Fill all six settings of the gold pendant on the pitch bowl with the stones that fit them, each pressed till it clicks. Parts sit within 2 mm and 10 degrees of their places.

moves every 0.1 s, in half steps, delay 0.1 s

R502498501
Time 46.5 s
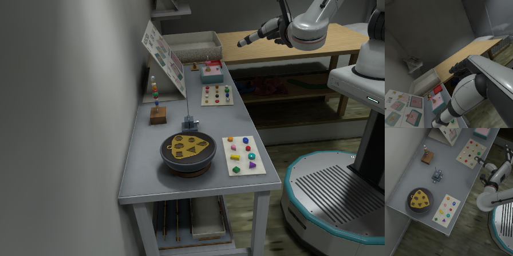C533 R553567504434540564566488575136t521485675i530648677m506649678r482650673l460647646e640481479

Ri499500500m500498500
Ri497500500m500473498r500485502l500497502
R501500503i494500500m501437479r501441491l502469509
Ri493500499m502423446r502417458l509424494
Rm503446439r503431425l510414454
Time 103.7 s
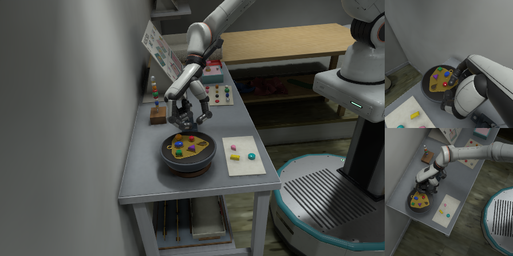C533 R496612424529585457411507455003t525549653i525586655m509561601r486558590l470556581e591499483

R578510525500528500500i499502502m500499505r500500503l500500503
R576520524500528500500
R565524518499526502500m500501503r500500502l500499502
R557526516501524503500
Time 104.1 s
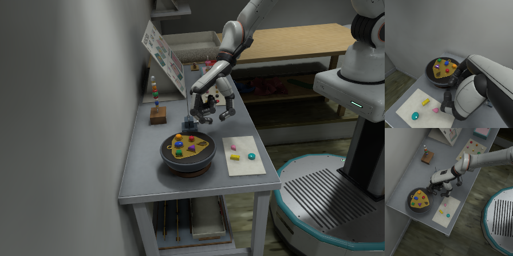C533 R514613430515585450403505478007t524546655i525588656m509560604r486558592l470556583e607487485

R552530513502520501500
R546538508500518500500
R539544504500518500500
R528542500502514501500
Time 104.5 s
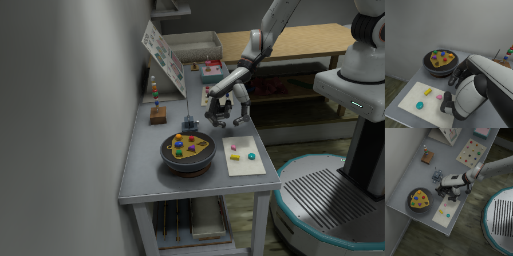C533 R524620433506585448400503494008t524545655i525588656m509562605r486557594l470555585e614483485

R516536495502508501500
R506522497500504500500
R503508499500502500500
hold
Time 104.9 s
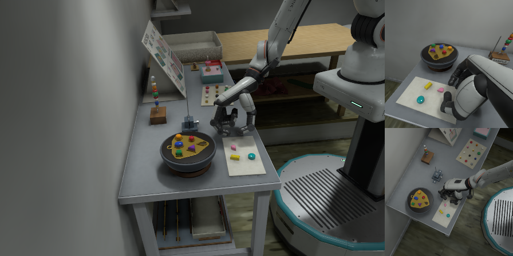C533 R526627432503586448400503500008t524545655i525588656m509562605r486557594l470555585e611485482

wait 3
R500498500
hold
R500498500
hold
hold
R499506486
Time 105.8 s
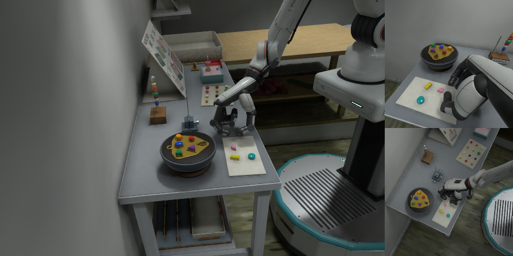C533 R526627432503586449400503500008t524545655i525588656m509562605r486557594l470555585e611485482

R497516473
R495528468
R495532472499500502500
R500530484
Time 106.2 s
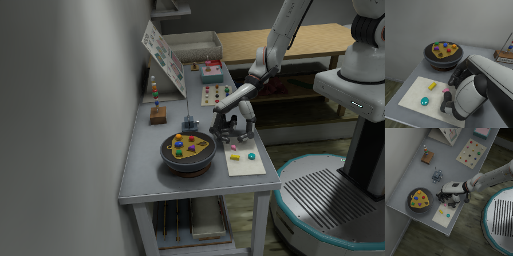C533 R525631426503586449400503500008t524545655i525588656m509562605r486557594l470555585e608487479

R500522496
R500510500
hold
Ri500501501
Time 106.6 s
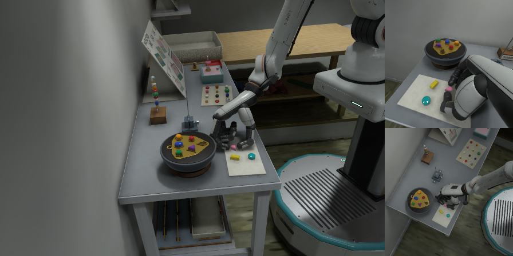C533 R525635424502586448400502500008t524545654i525587656m509562605r486557594l470555585e603490477

hold
Rt500503500i500498501
Rt500505500i500496500
Ri500496500
Rt500503500i501495500
